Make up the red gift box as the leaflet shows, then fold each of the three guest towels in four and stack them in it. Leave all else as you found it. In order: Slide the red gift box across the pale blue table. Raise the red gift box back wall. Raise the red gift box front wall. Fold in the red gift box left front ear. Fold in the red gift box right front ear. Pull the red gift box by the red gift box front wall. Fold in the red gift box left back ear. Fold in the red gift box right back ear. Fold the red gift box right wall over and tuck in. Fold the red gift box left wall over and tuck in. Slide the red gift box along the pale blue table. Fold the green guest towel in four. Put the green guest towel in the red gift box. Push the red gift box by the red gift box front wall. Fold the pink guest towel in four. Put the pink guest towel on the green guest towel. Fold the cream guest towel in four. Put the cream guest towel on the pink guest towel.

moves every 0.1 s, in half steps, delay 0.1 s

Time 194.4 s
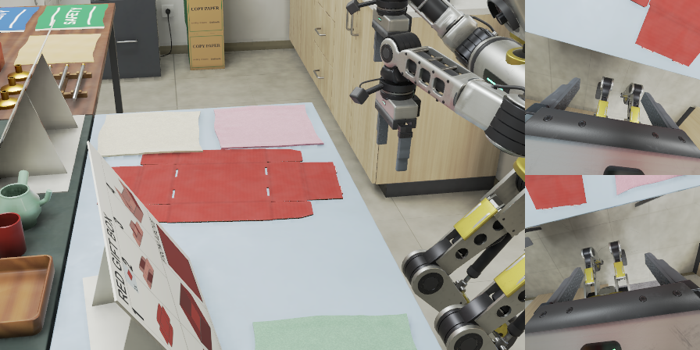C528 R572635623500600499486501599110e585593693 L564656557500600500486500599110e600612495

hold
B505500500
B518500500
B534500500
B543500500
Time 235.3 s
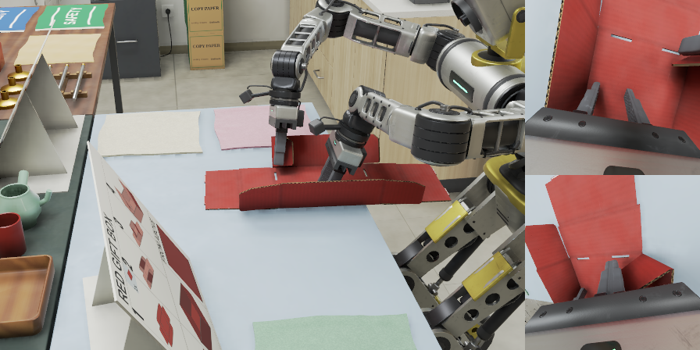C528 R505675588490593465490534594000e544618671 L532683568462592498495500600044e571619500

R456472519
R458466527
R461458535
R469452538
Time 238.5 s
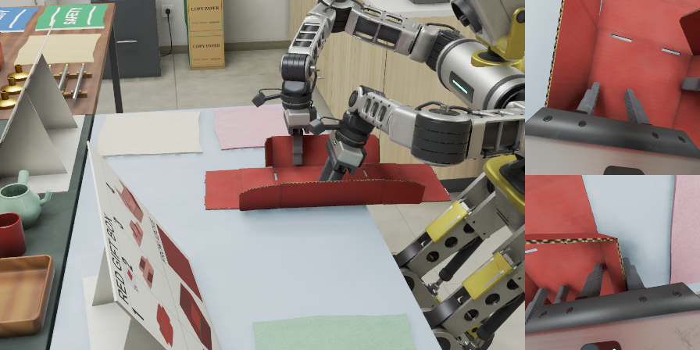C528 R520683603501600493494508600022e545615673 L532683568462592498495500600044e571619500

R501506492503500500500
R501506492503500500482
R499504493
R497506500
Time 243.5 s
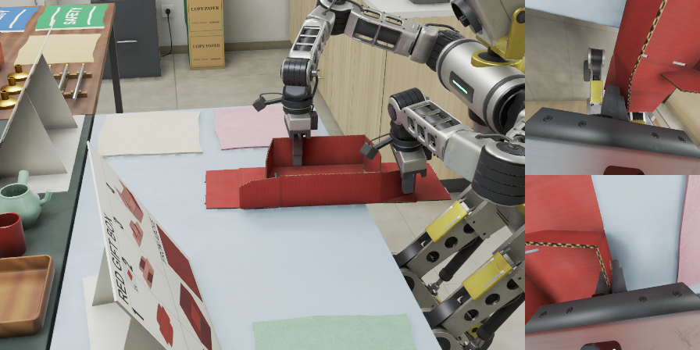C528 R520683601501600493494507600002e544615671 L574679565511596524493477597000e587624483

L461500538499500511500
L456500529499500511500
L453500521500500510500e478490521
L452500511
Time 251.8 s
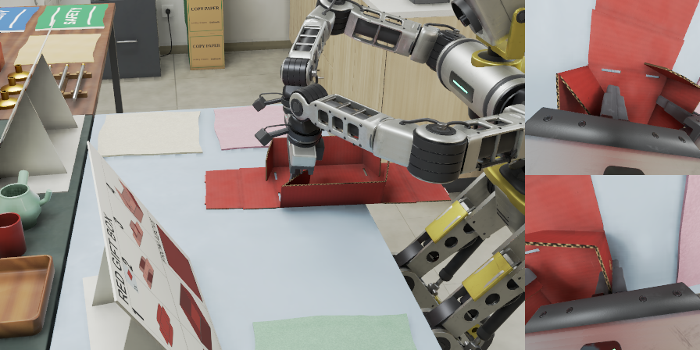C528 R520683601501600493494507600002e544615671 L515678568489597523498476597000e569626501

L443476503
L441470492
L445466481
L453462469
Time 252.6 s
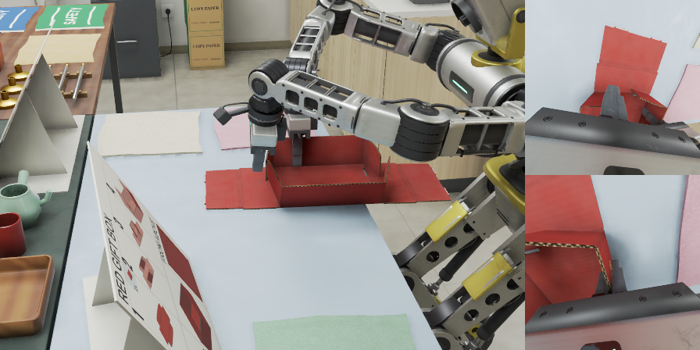C528 R520683601501600493494507600002e544615671 L497662558489597523498476597005e564621510

L525474456496498501506
L539484452494496502500
L546488452493496501512
L547488453492496499500e539486452
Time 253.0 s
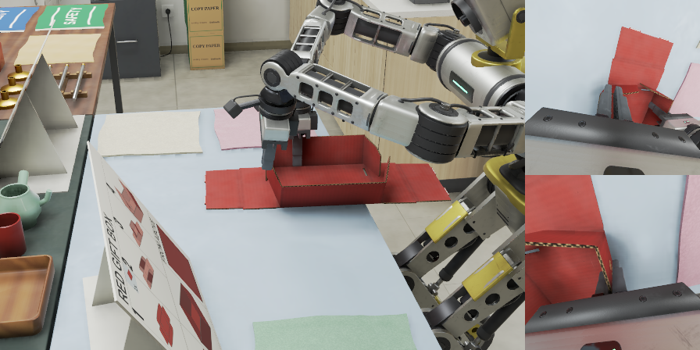C528 R520683601501600493494507600002e544615671 L506657547487598518496481598008e571618500

L546488452493496501518e543482454
L546488452493496501500e544488456
L546488452494496499506
L545486455493496501500
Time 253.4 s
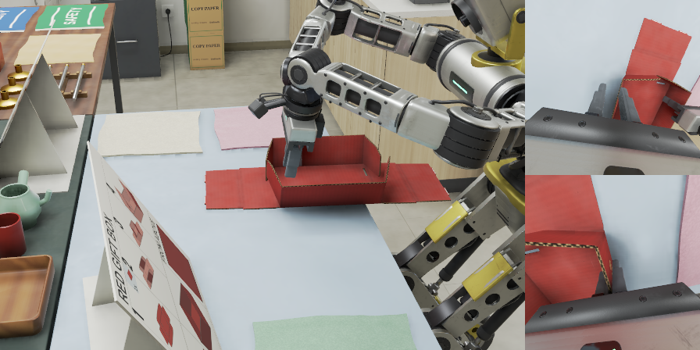C528 R520683601501600493494507600002e544615671 L515654538486598513493485599030e581616490

L545488455493496501503
L536490462494498499500
L524494472496498498500
L513498487
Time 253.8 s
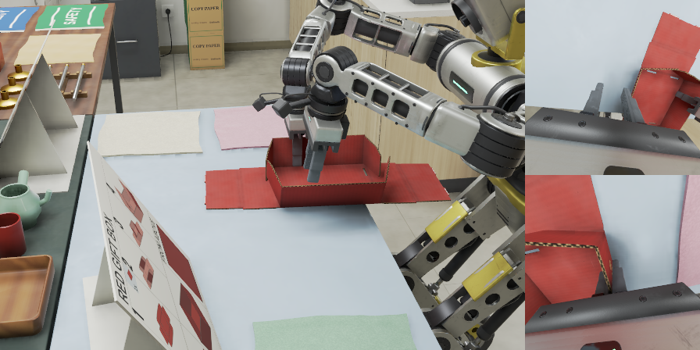C528 R520683601501600493494507600002e544615671 L523652530485598509491490599033e588615484

hold
L499500498
hold
hold
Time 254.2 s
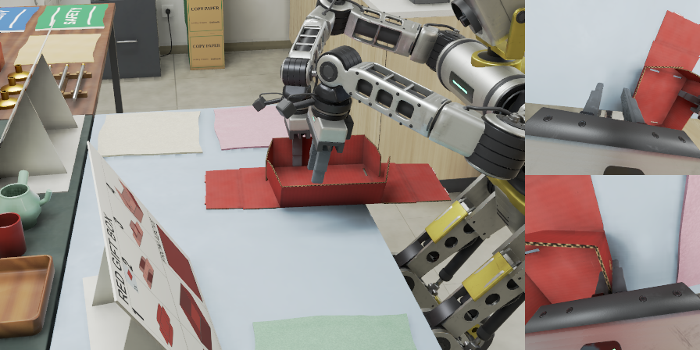C528 R520683601501600493494507600002e544615671 L523651529485599509491490599033e588615484

R501508502500504500500
R506502501498510501500
R513496500496516501500
R517492496496520501500
R522494492496524501500
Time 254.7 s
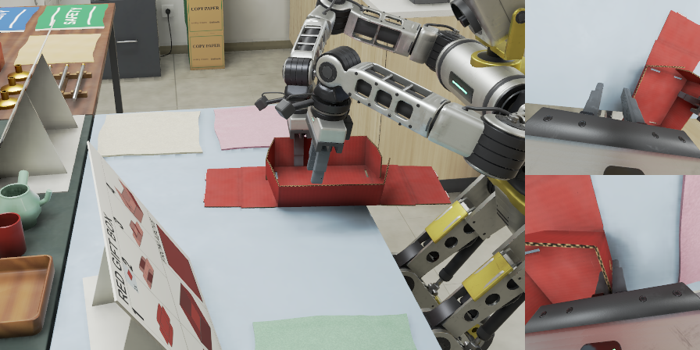C528 R522683601500600491502509600002e545614673 L523651529486599509491490599033e588615484

R525498487496526501500
R527500483493528501500
R530498480493528501500
R531500477494528502500
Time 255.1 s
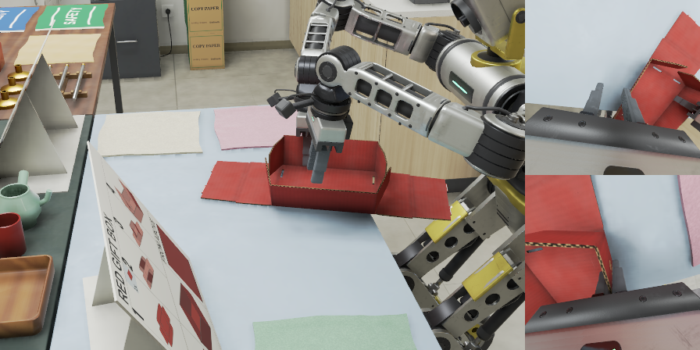C528 R528682597497599487522513597002e546613673 L523651529485599509491490599033e588615484

R531500474494528502500
R531500472494528502500
R531500472494528502500e501480476
R531500472494528502500
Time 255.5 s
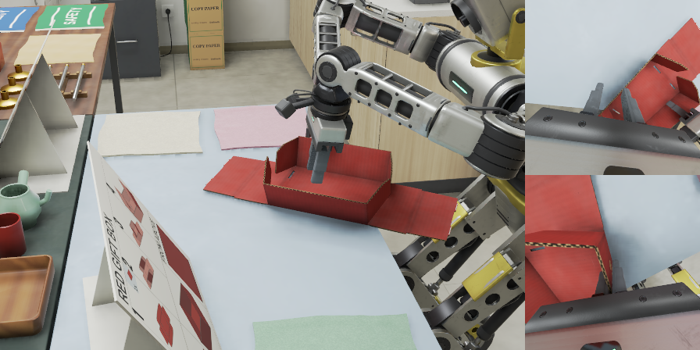C528 R535682592493598484542518589002e546609669 L523651529486599509491490599033e588615484

R533500470495528504500
R533500470495528504500
R530500470495528504500
R530500473495528504500
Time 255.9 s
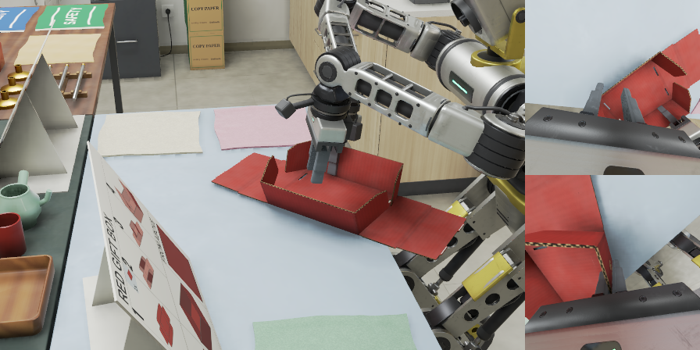C528 R542682585487598483560522577002e546606662 L523651529486599509491490599033e588615484

R528500474495528504500
R527500480495528504500
R524500485497528505500
R524500488497528505500
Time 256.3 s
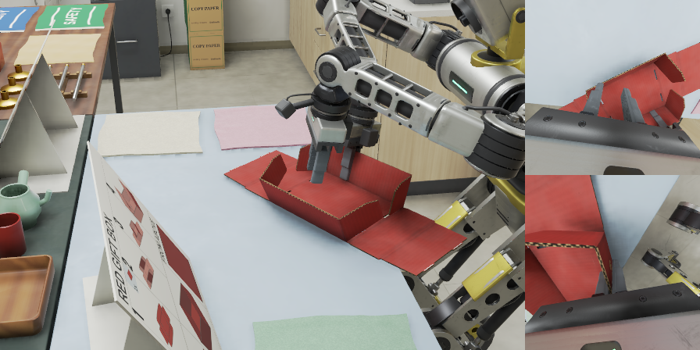C528 R548682580480597483574526562002e547602655 L523652529486599509491490599033e588615484

R521500488497528505500
R521500488498528501500e511482463
R521500488500528500500e511484463
R521502488500528500500
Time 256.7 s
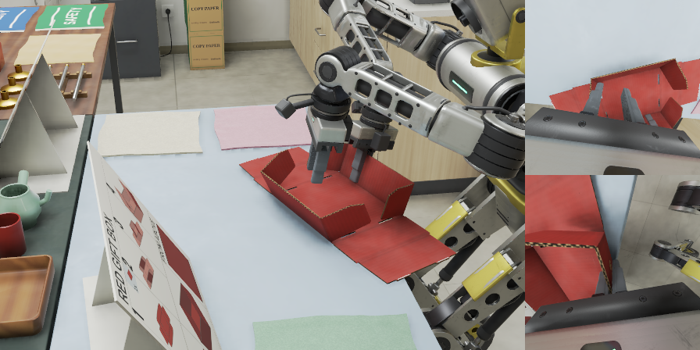C528 R552682578475596486585529545002e549599647 L523651529486599509491490599033e588615484

R520504486500528500500
R518504485500528500500
R517504483500528500500
R516504484500524500500
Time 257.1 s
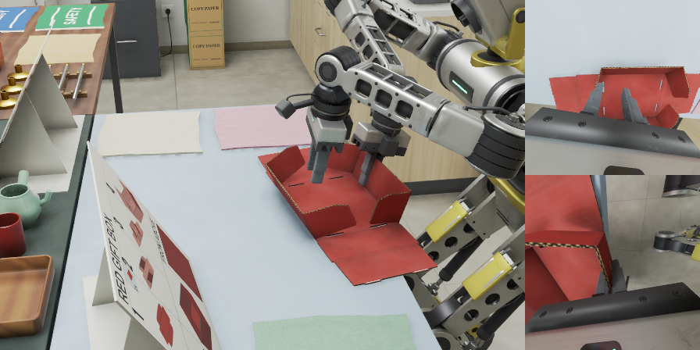C528 R557683574472596492592529525002e550598639 L523651529486599509491490599033e588615484

R511504488501520502500
R508504491503516500500
R506506492503512500500
R503504497503508500500
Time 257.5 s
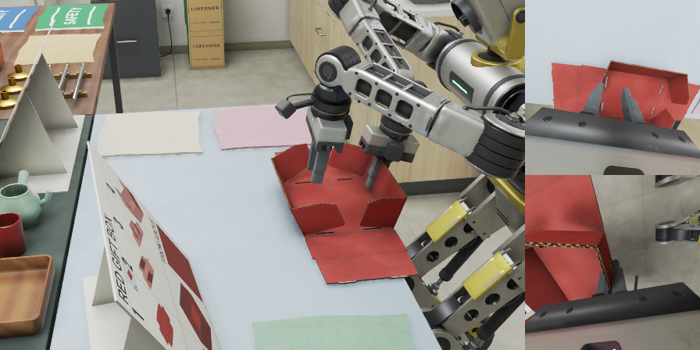C528 R559683571471596495595529511002e552598634 L523651529485599509491490599033e588615484

R500504500
hold
hold
R503502503
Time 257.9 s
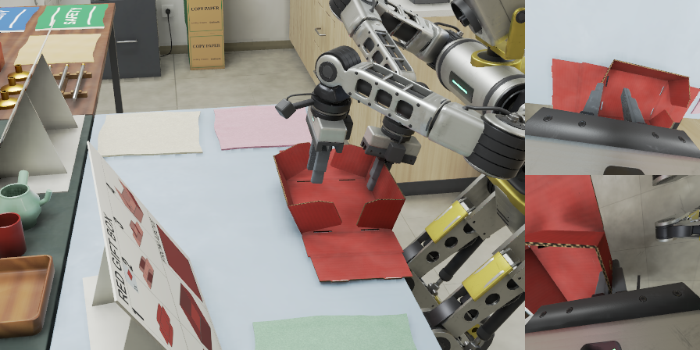C528 R559684571471596496595529509002e552598633 L523651529485599509491490599033e588615484

R505500503504498499500
R508500504
R508500501503496500500
R506500501
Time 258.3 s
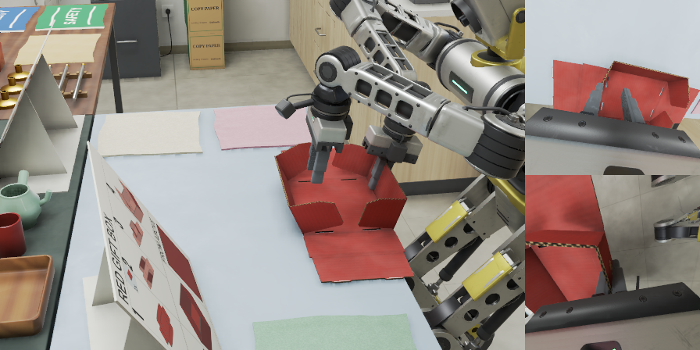C528 R561683571471596496595529511002e552598633 L523652529486599509491490599033e588615484

hold
hold
R500502500502500499510
R500502500502500499509
hold
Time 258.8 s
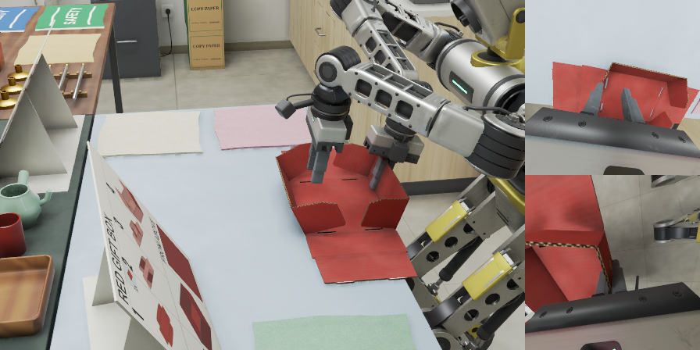C528 R561683571472596496595529511012e552598633 L523651529485599509491490599033e588615484

hold
R500498500500500500511
R501494502
R506482501500500500505
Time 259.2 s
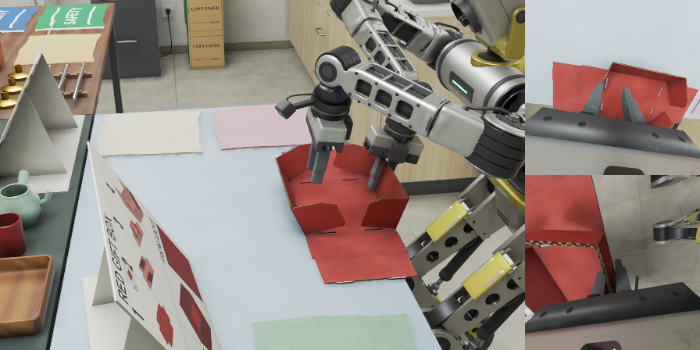C528 R561683571472596497595529511022e552598633 L523652529485599509491490599033e588615484

R511466501
R514452501
R518438503
R521432503
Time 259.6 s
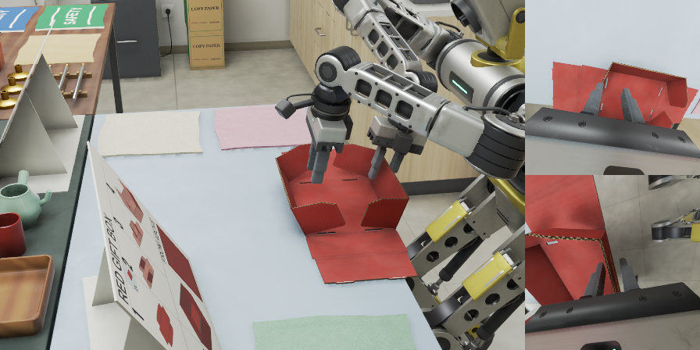C528 R564675572472596496595529511027e554593636 L523652529485599509491490599033e588615484

R521432503
R516450500
R507476499
hold
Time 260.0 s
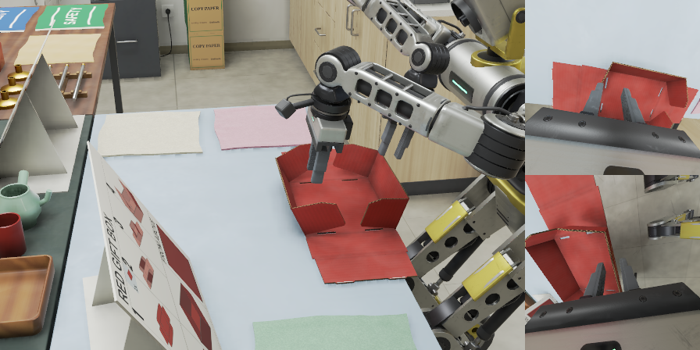C528 R567662572471596496595529511027e557589638 L523651529485599509491490599033e588615484

hold
hold
R497500505500494500500 L504502505
R493498514502486499496 L508502509499500498503
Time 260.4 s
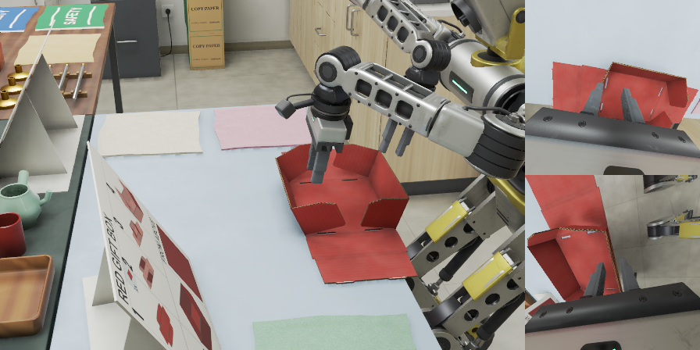C528 R567662573472596496595529514027e557589639 L524652529486599509491490599033e588615484

R488496520502478496500 L510504515
R485494526502472496497e487508544 L514506520499500498503
R485494528502470496500 L516508523497500497500
R485492528503470495500 L519508523
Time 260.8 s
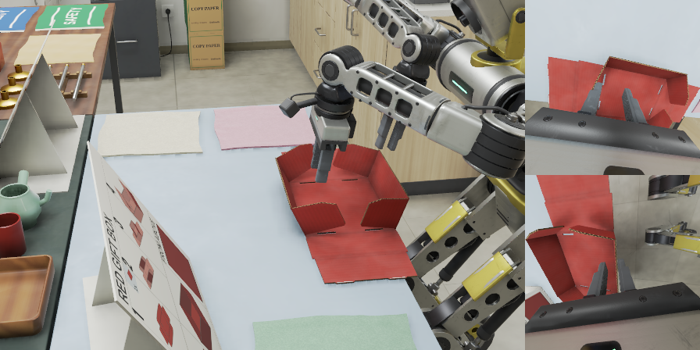C528 R564661578475597492591526531020e554591648 L527653533487599507491492599037e588615484

R485492528503470495500 L518508522497500497500
R485494528503470495495 L518508522497500497504
R485494528503470495500 L518506524497500497500
R486494527503470495500 L516506523497500497500
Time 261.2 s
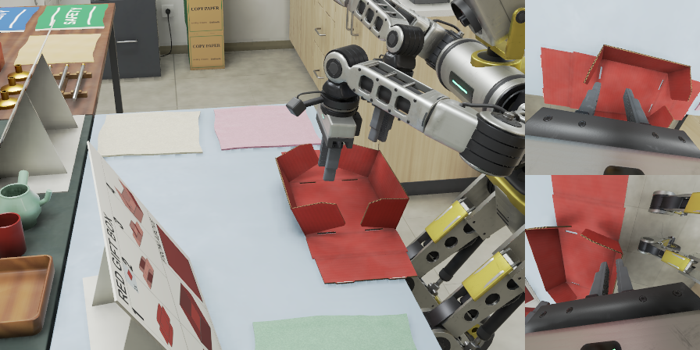C528 R560659585482598489581521554015e551595658 L531655539489599505490494599041e587615485

R486494527503468495500 L516508523
R486494530502470496495 L518508522497500497504
R486498533500470497500 L518510522
R487504534497470500500 L518512519497500497500
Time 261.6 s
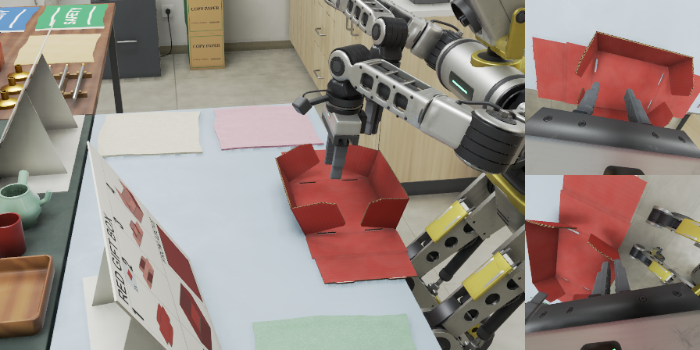C528 R557658592487598486567519572009e550600668 L535657543491600503490496599045e585614487

R488512539494472502500 L517516512497500497500
R488516541491472505500e512528568 L517520504497500497500
R489518543491470505500 L518524500
R490518542491470505503 L517526499497500497500
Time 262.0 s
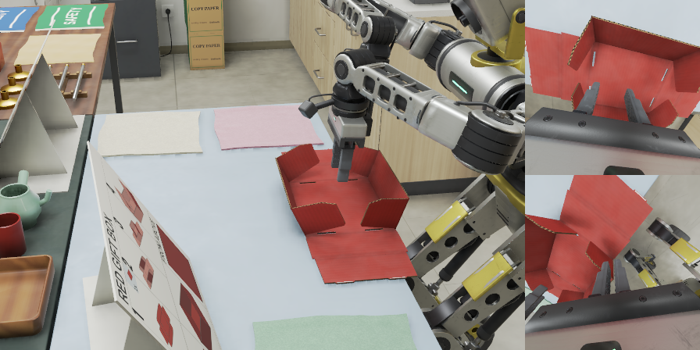C528 R555661599488597478551525582009e552607683 L538660544492600502490498599045e585615486

R490516542491472505503 L517526499
R489516543490472503494 L517524499497500497500
R489518543491472505500 L514524499e505502496
R492518543491472505488 L510526500499500498500
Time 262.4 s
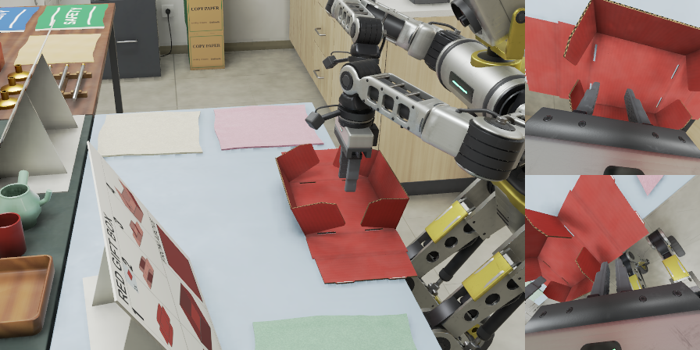C528 R553665609490594468532533589012e558617698 L542666544494600500490500600045e586617485

R492518543493470504500 L507528499499500498500
R492518543491470502500 L504530499
R493524545488472502500 L500530500
R496532545487472503500 L500528500
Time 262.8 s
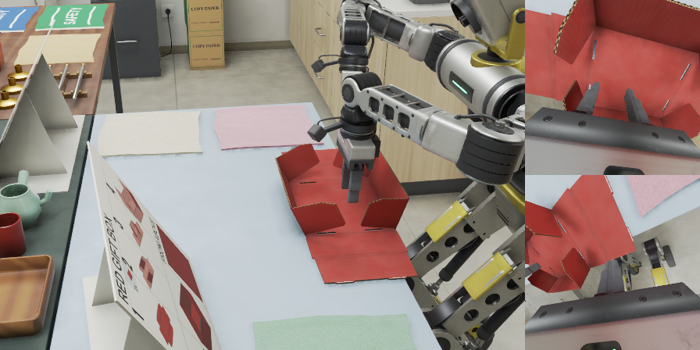C528 R551670618496591460511541591000e569626711 L543672544495600499490500600045e586619485

R500542547487472503500 L500530500
R501550546487472500500 L500530500
R502560534492480499500 L500530500
R503564519494488499500 L500528500
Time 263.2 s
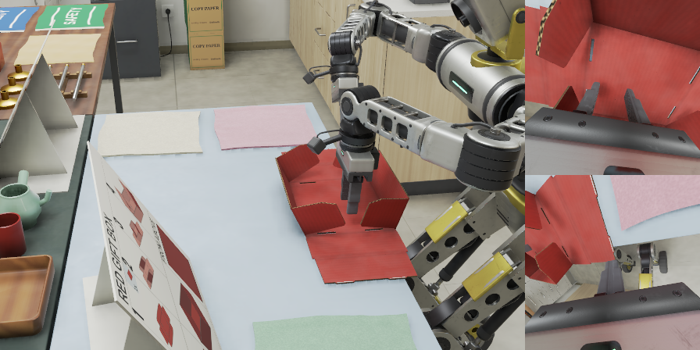C528 R551682628504587451493549587000e581633719 L543680544495600499490500600045e585622484

R503554503 L500522500
R502538493500498500500 L500516500
R502520493
L500502500
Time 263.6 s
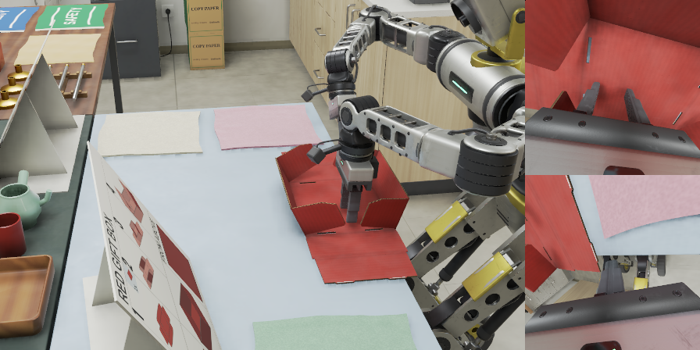C528 R552689627505587451491550586000e581636719 L543683544495600499490500600045e585624484

R500500500 L500500500
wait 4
R500498500 L501498502
hold
hold
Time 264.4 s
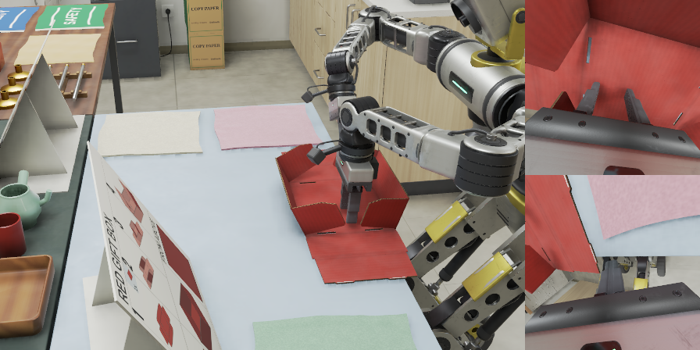C528 R552689627505587451492550586000e581635719 L543682544495600499490500600045e585624484

hold
L500502500
L500508500
L502510499
L502508499
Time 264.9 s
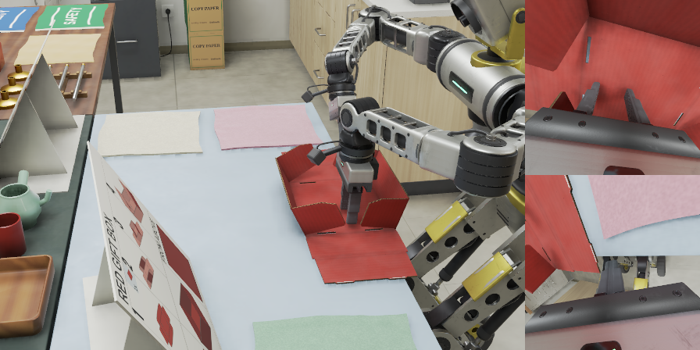C528 R552689627505587451492550586000e581635719 L543684544495600499490500600045e585624484

L500508500
L500508500
L500510500
L500512500
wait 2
R501500492e493494498
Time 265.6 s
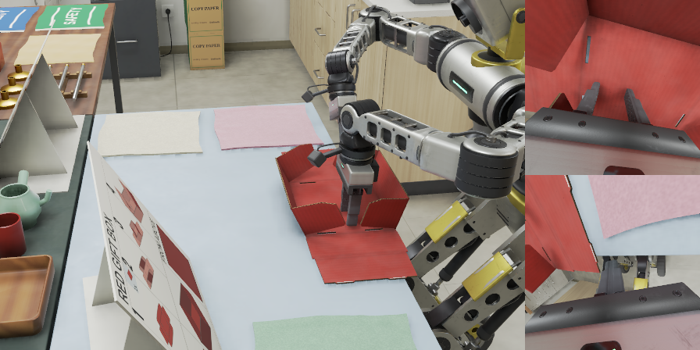C528 R552689627505587451492550586000e581635719 L543684544495600499490500600045e585625484

R502500483498500501500e486492496 L500514500
R502498483
R501492486 L500512500
R500480487
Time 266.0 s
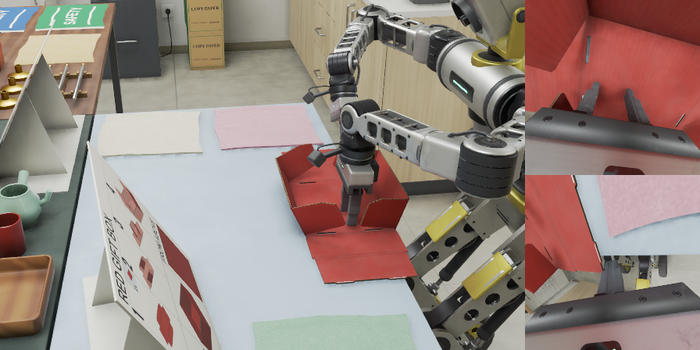C528 R552689625504587450491550586000e578634718 L543684544495600499490500600045e585625484

R498470491
R500460490
R499454486
R493448479
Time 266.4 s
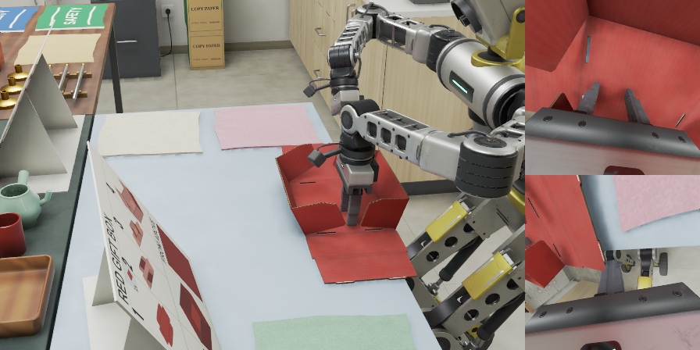C528 R553680623504587450491550586000e577632717 L543684544495600499490500600045e585625484

R485442473
R479440465
R474442456
R473444445e449466457
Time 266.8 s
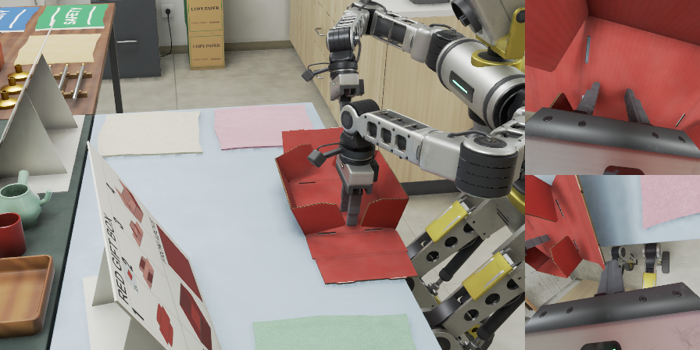C528 R549668616505587450491550586000e569628712 L542684544494600499490500599045e585625484

R473452442 L503514500
R482472463
R493490485
L503516500
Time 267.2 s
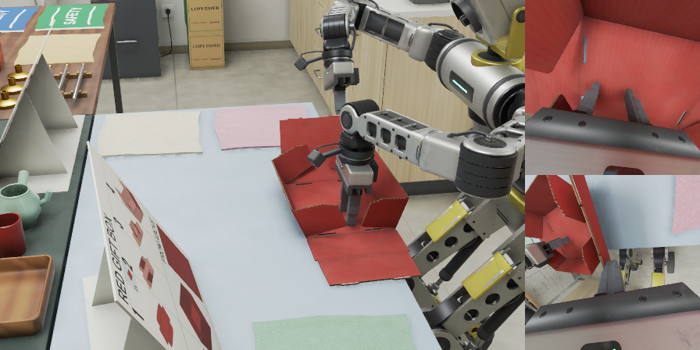C528 R546661609505587450491550586000e562623705 L542684544494600499490500599045e585625484

hold
hold
R500490490500494500510
R502480480500488500524
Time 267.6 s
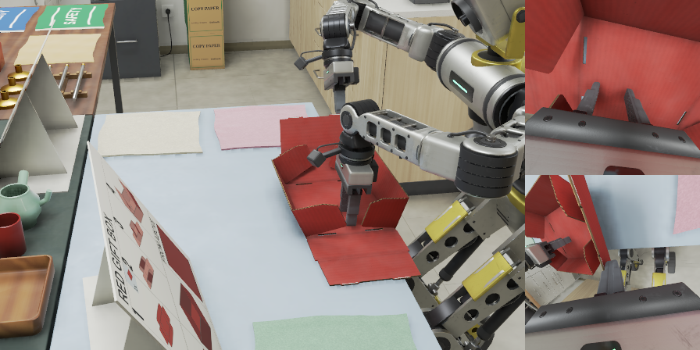C528 R546661608505587450491550586000e561623704 L542684544494600499490500599045e585625484

R504480471500490500500
R506488466499496498516
R506496464
R506502464500500500514 L503514500
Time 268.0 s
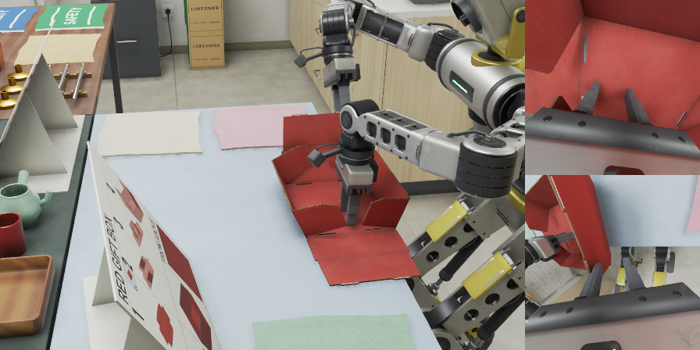C528 R547657602508586450486550585040e557621698 L542684544494600499490500599045e585625484

R505510462
R505516462500500500513
R505522462
R504524461500500500503e482494468
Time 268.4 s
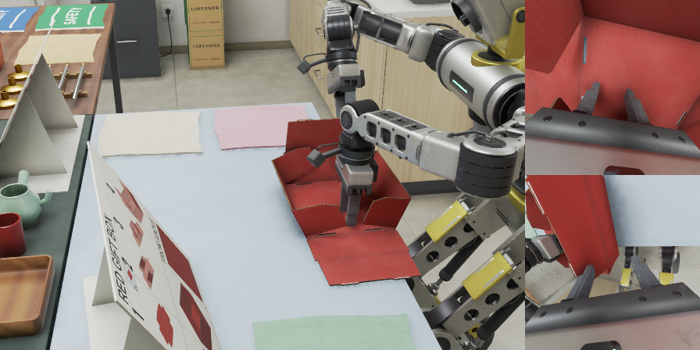C528 R548659594508586450486551585066e552620691 L542684544494600499490500599045e585625484

R505524459
R506522456
R505524459
R505524465
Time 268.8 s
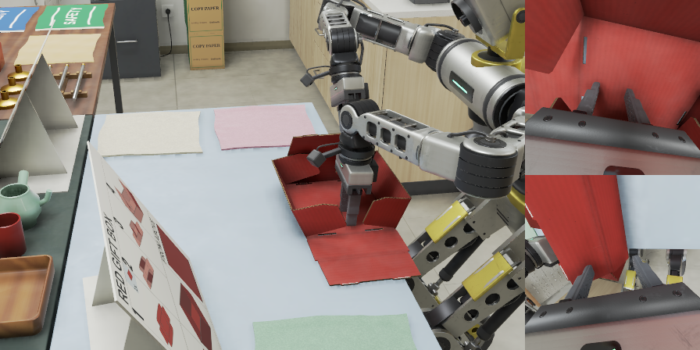C528 R549664585508586450486551585069e548620683 L542684544494600499490500599045e585625484

R505522472
R503518479
R503512487
hold
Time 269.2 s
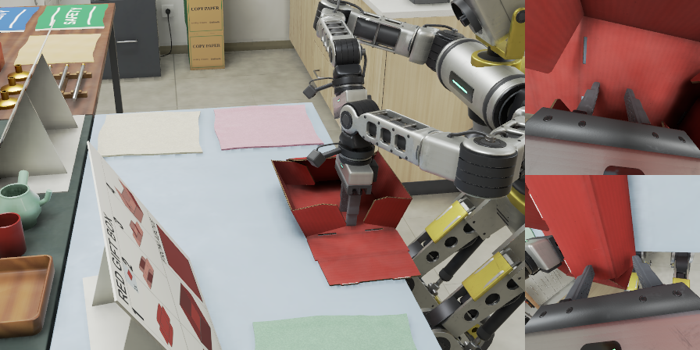C528 R550668580507586450486551585069e546621679 L542684544494600499490500599045e585625484

hold
R500502497
hold
hold
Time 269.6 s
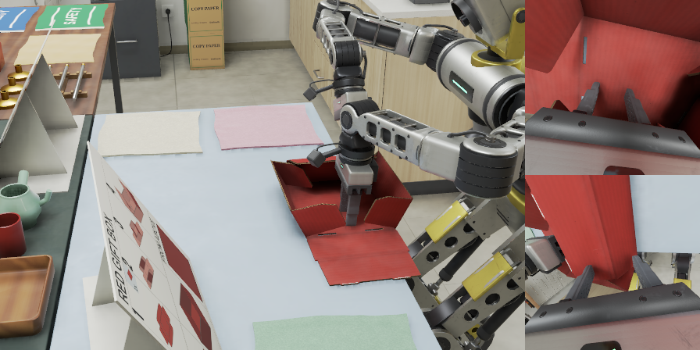C528 R550668580508586450486551585069e546621679 L542684544494600499490500599045e585625484

hold
hold
hold
hold
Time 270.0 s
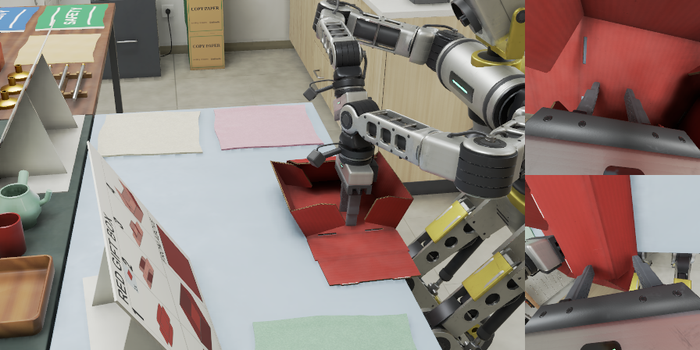C528 R550668579508586450486551585069e546621679 L542684544494600499490500599045e585625484

R499494506503500500500
R498486517504502499500
R496480527
R494476534
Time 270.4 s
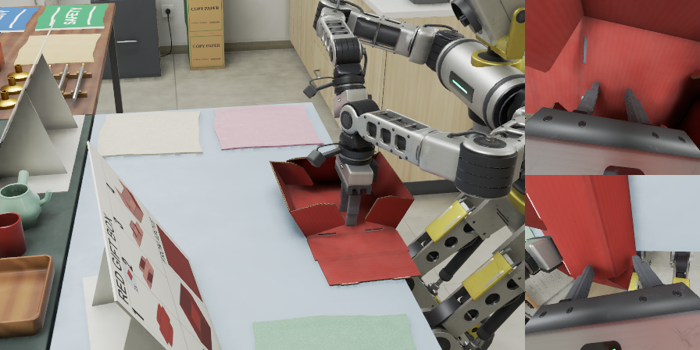C528 R550665583507587451487550586069e547619682 L542684544494600499490500599045e585625484

R493476542
R493476548500500500500
R491478549
R491482552e529498544
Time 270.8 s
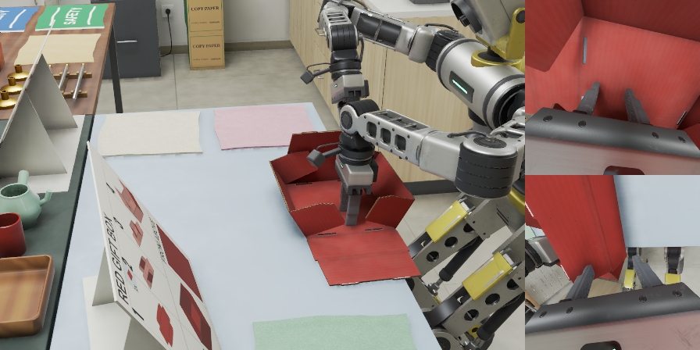C528 R549660591507587451487550586069e552620691 L542684544494600499490500599045e585625484

R491488555e532500548
R491492552 L503516500
R490498545
R494502536
